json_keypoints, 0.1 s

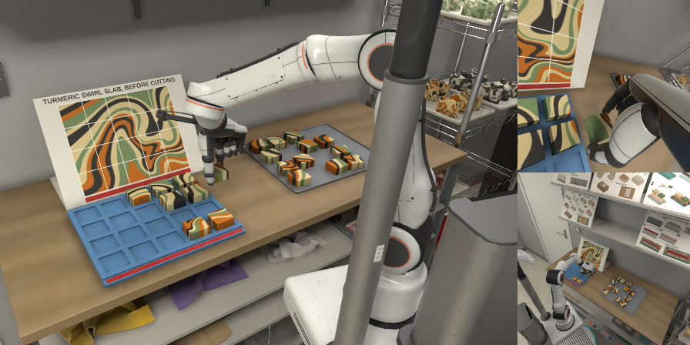R 518 263 94, 1 -1 -100, 87 -50 1, 44, tips 21 22 177, 21 111 178, 9 63 94, -14 59 84, -31 58 76. Base. Camera -507 507 724, 80 -29 -52, -32 -95 4
{"arm": {"points": [516.7, 264.3, 213.7, 490.6, 279.1, 93.3, 545.7, 247.4, 94.2], "thumb": [21.4, 21.8, 176.5], "index": [20.9, 110.6, 177.8], "middle": [8.7, 62.6, 93.9], "ring": [-13.8, 59.3, 83.9], "little": [-30.5, 57.7, 75.7]}, "base": [0.0, 0.0, 0.000]}

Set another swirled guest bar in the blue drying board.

{"arm": {"points": [489.9, 310.1, 212.8, 468.7, 321.3, 92.8, 510.9, 298.0, 92.9], "thumb": [21.6, 26.3, 175.7], "index": [21.7, 105.9, 177.3], "middle": [8.7, 62.7, 93.9], "ring": [-13.9, 59.5, 83.6], "little": [-30.0, 57.5, 76.3]}, "base": [-0.1, 0.1, 0.000]}
